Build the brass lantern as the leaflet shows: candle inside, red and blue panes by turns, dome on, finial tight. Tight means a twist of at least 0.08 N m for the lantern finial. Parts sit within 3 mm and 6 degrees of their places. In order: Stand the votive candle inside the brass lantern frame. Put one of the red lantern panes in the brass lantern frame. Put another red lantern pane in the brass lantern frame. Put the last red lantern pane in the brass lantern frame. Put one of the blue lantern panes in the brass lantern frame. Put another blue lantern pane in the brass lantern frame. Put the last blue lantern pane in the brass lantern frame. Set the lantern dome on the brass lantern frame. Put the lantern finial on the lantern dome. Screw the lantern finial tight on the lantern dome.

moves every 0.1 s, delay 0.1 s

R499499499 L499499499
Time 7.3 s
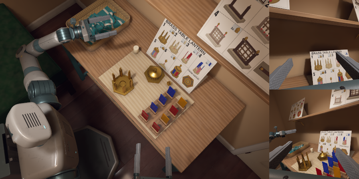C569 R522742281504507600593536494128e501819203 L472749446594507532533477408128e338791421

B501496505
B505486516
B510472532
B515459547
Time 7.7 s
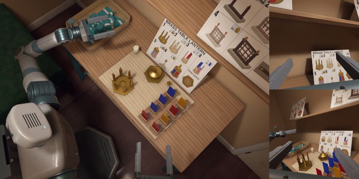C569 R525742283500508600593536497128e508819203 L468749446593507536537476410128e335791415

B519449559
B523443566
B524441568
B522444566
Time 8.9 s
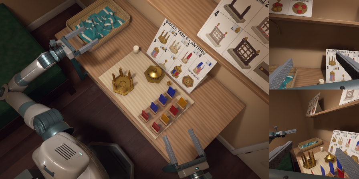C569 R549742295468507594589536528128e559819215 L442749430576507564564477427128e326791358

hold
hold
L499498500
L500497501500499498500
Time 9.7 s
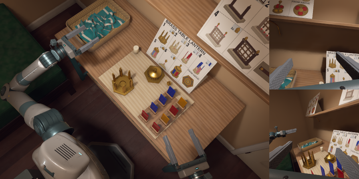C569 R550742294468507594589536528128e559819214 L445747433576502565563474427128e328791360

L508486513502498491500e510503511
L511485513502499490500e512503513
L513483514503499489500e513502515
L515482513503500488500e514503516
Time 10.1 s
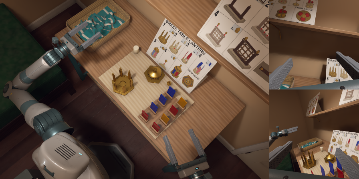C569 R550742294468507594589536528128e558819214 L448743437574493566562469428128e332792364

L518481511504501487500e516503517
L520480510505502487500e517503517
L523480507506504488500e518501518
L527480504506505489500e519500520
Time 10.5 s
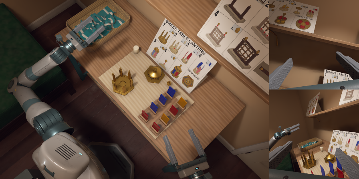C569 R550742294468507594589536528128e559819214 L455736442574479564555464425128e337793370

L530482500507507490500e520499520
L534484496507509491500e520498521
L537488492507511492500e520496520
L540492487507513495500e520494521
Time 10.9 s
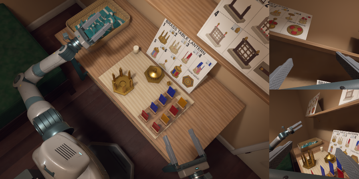C569 R550742294468507594589536528128e559819214 L468731441577464553541464416128e344792377

L543497483508514497500e520492521
L545503480508515500500e520491521
L547510478507516504500e519489520
L547517476506516507500e518487520
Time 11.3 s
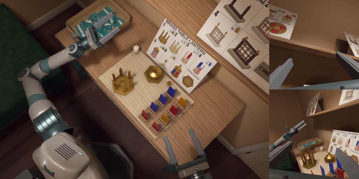C569 R550742294468507594589536528128e559819214 L482732436584460538528471408128e351790384

L546525476506516510500e517486519
L544533477505516513500
L541541480504515517500
L536548484503513519500e513482516
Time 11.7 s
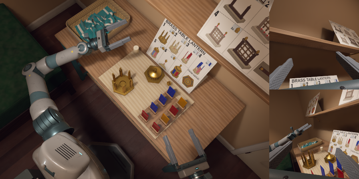C569 R550742294468507594589536528128e559819214 L499744427595473517512481403128e357785390

L531555488502511521500e512482515
L525560494501509523500e512485513
L519563501501506525500e510482513
L511564507501503525500e509481512
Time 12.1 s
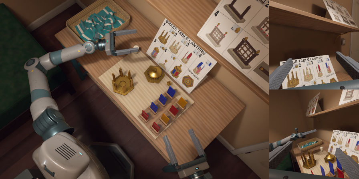C569 R550742294468507594589536528128e559819214 L508765426600499507506485401128e361780394

L504564513501500525500e507480511
L498562518500498525500e506481510
L492558523500496524500e506483509
L488554526500494523500e506485508
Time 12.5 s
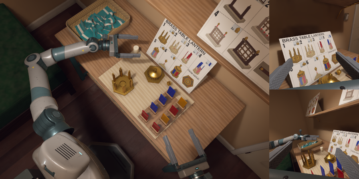C569 R550742294468507594589536528128e558819214 L508784431597523508511487401128e363774398

L483549528501493521500e505486507
L481543529501492519500e505488506
L479538528501491517500e504490505
L479532527501491515500e504491504
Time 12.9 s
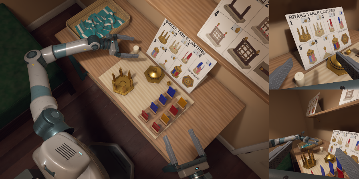C569 R550742294468507594589536528128e559819214 L502801442588545517522492403128e364769399

L479526525502491514500e502492503
L481521523502492512500e503494503
L483516518502493509500e502496502
L487511514501495507500e503497502
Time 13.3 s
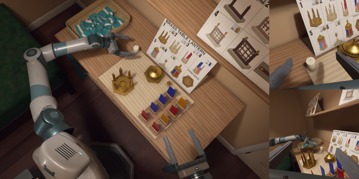C569 R550742294468507594589536528128e559819214 L495810451578557526533498406128e364766400

L490507510501496505500
hold
L497501501
hold
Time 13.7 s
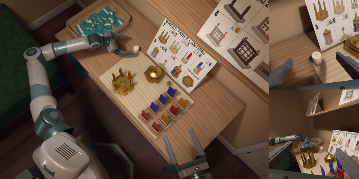C569 R550742294468507594589536528128e558819214 L493811453575560529536500407128e364766401

L500499499
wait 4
L499497498
hold
hold
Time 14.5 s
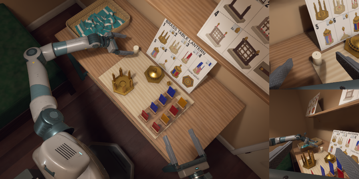C569 R550742294468507594589536528128e558819214 L493811453575560529536500407128e364766401

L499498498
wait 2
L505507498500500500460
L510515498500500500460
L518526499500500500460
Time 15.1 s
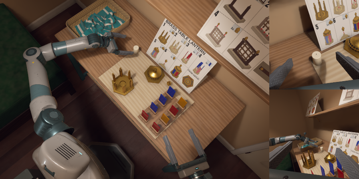C569 R550742294468507594589536528128e558819214 L494812453575560529536500407111e365767401

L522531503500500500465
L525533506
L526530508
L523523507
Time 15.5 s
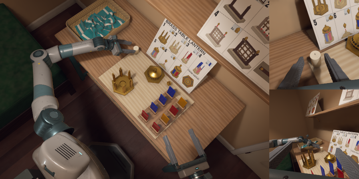C569 R550742294468507594589536528128e559819214 L501823454575560528536499407060e374775402

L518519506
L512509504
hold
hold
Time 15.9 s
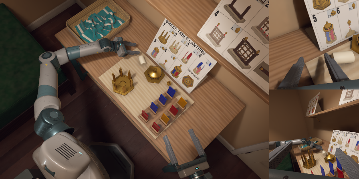C569 R550742294468507594589536528128e559819214 L508829457575560528536499407060e380779402

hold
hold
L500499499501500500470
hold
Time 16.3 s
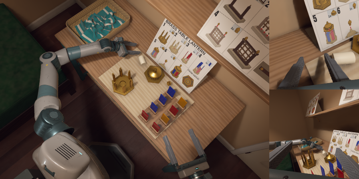C569 R550742294468507594589536528128e559819214 L508829456575560529536500407060e380779402

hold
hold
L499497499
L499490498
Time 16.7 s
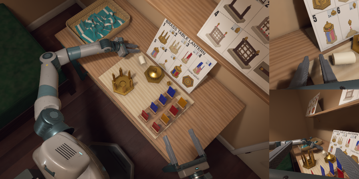C569 R550742294468507594589536528128e558819214 L508829456575560529536500407030e380779402

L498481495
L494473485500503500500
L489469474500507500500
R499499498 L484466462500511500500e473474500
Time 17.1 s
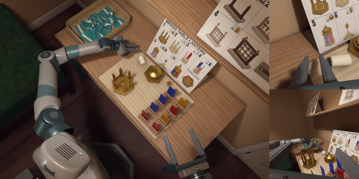C569 R550742294468507594589536528128e558819214 L505820451576559526532500405030e376776402

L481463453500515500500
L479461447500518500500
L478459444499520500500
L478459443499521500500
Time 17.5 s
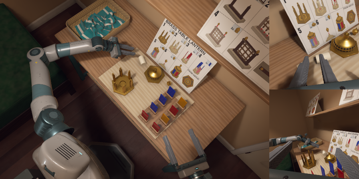C569 R550742294468507594589536528128e559819214 L498807434580560510512501401030e365765401

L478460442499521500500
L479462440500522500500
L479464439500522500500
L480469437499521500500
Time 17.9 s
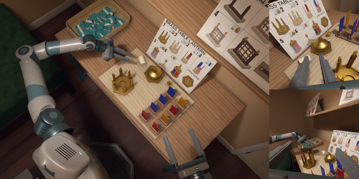C569 R550742294468507594589536528128e559819214 L492796417580560493491501400030e356757398

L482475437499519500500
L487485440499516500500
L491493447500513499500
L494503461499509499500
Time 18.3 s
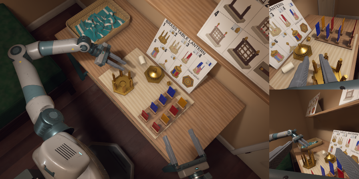C569 R550742294468507594589536528128e559819214 L486790397577560478472501404030e351752396

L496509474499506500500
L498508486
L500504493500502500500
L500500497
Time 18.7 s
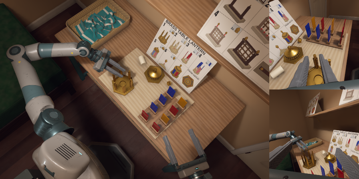C569 R550742294468507594589536528128e559819214 L486793390576560473467500406030e350752396

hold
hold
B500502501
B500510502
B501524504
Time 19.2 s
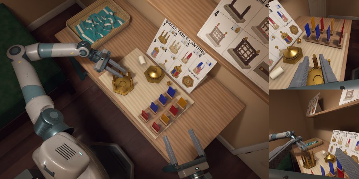C569 R549742294467507594589536528128e558819216 L485793390576560473467500406030e349752397

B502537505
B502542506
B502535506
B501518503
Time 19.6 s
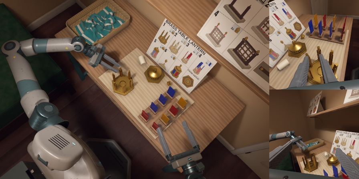C569 R537742311466508594589536529128e549819230 L472793405576559474468500405030e337752407

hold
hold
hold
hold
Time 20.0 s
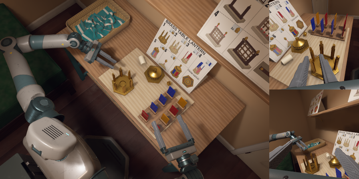C569 R539742308466507594588536530128e548819230 L473792403576560475468501405030e337752408

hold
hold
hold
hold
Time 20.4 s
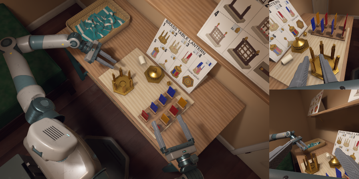C569 R538742310466507594589536530128e548819230 L472793405576559475468500405030e337752408

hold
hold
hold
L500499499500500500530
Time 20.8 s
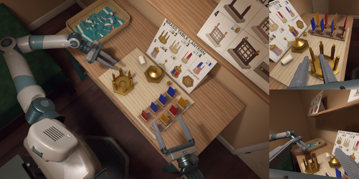C569 R538742310466507594588536530128e548819230 L472793405576559475468500405030e337752408

hold
hold
hold
L500500500500499500500
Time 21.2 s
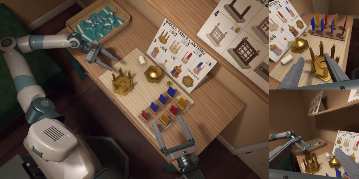C569 R538742310466507594588536530128e548819230 L472793405576559475468500405060e337752408

L503501502498497502500
L506503505497494503500
L510505508495490505500
L513507511494487507500
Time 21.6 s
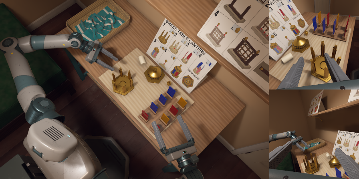C569 R538742310466507594588536530128e548819230 L475794407576562478476495403060e339754409

L515509513492485508500
L516509514491483509500
L515510514491482509500
L515509514491481510500
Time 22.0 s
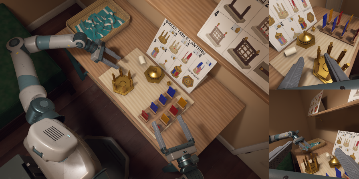C569 R538742310466507594588536530128e548819230 L479798411573567485494484401060e346759412

L514509514491481510500
L514509513490481510500
L513509512490481510500
L513509512490482510500
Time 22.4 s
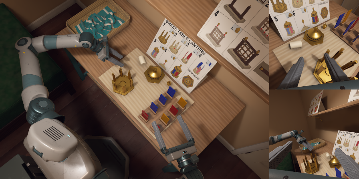C569 R538742310466507594588536530128e548819230 L484801416567574492518473405060e355763415

L512509512491482510500
L512508512491481510500
L511508511491481510500
L511508510490481510500
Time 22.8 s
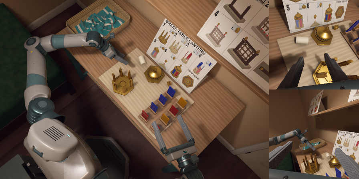C569 R538742310466507594588536530128e548819230 L489804421559581497542466416060e365766418

L511508510490482510500
L511508510490482510500
L511507510491481510500
L511508510491481510500
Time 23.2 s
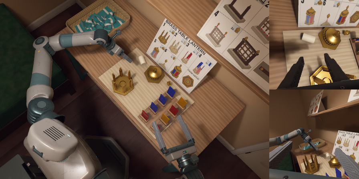C569 R538742310466507594588536529128e548819230 L493808425549587498563463432060e376768420

L511508510491481510500
L511508510491482510500
L511507510491482510500
L511507509490482510500
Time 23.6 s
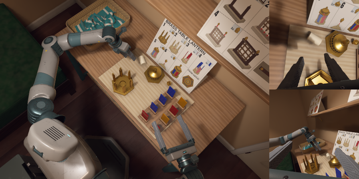C569 R538742310466507594588536530128e548819230 L497811428539592498580465452060e388768421

L511507509490481510500
L511507509491481510500
L512507509491481510500
L512507509491482510500
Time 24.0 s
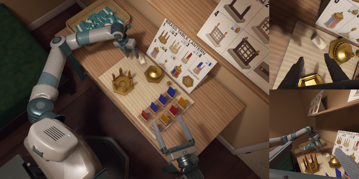C569 R538742310466507594588536530128e548819230 L501814432528596494593471476060e400768421

L512508509491482510500
L512508510491481510500
L513508511491481510500
L514508511491481509500
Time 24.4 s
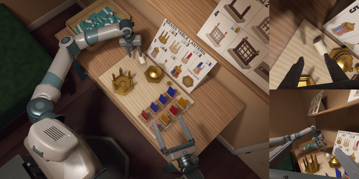C569 R538742310466507594588536529128e549819230 L505817436519597487598481500060e412767420

L515508511491482509500
L514508510491483509500
L513507509492485508500
L512506508494487507500
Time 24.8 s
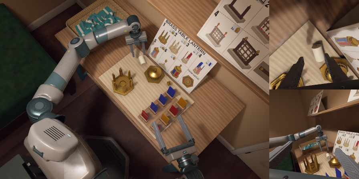C569 R538742310466507594588536529128e549819230 L511820440511597478597495524060e426765417

L510505507496489505500
L507503505497493504500
L503501502499496502500
hold
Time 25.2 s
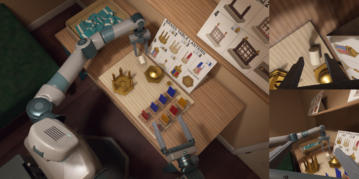C569 R538742310466507594588536530128e549819230 L513822442508596475595500532060e435763415

hold
hold
hold
L500508498
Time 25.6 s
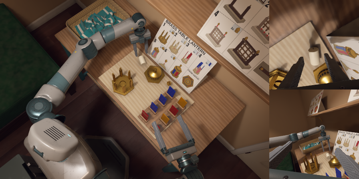C569 R538742310466507594588536530128e549819230 L514822442508597476595500532060e434763415

L500518496500501500500
L500528494
L501532493
L501530494
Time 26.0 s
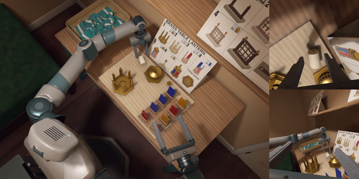C569 R538742310466507594588536530128e548819230 L514830440508597475595500531060e435767414

L501524494
L500514496
hold
hold
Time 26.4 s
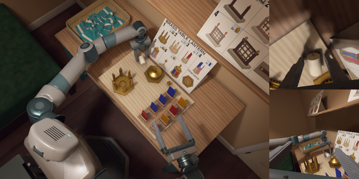C569 R538742310466507594588536530128e548819230 L514836439508597475595500531060e435771413

L499499499
hold
L499499499500500500469
hold
L499499499
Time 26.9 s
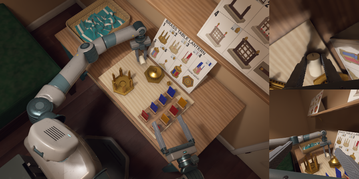C569 R538742310466507594588536530128e548819230 L514836439508597475595500531036e435771412

hold
L499498499
L499490499500500500493
L499480499
L499466499
L498458499500501500500
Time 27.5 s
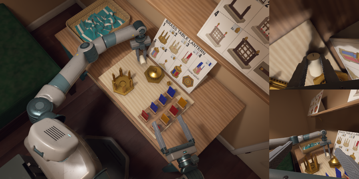C569 R538742310466507594588536530128e548819230 L515833439508597476595500531036e435768413

L495456497502505500500
L491462494504510501500
L489472491507515502500
L487482491508518502500
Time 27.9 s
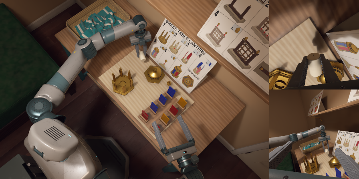C569 R538742310466507594588536530128e548819230 L513819438506597478597500525036e432762416

L488487491509520502500
L488491492509521501500
L488491493510522500500
L489491493510522500500
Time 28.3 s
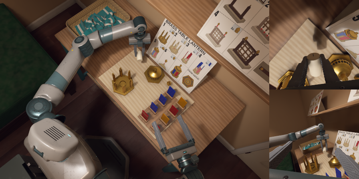C569 R538742310466507594588536530128e548819230 L509815435500599489600500501036e428761418

L490491493510521499500
L491491493509521499500
L491492494509521498500
L492492494509521497500
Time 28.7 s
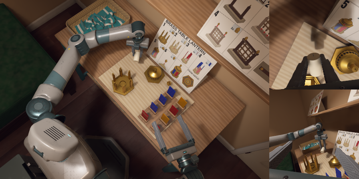C569 R538742310466507594588536530128e548819230 L506812433500600501597500475036e422760420

L493491493509521496500
L493491493509521495500
L493491493509522495500
L494492493508521495500
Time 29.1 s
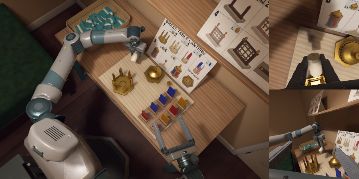C569 R538742310466507594588536530128e548819230 L504810431507599512587500452036e414759422

L494492492508521494500
L495492492507521494500
L495492492507521493500
L496492492507522493500
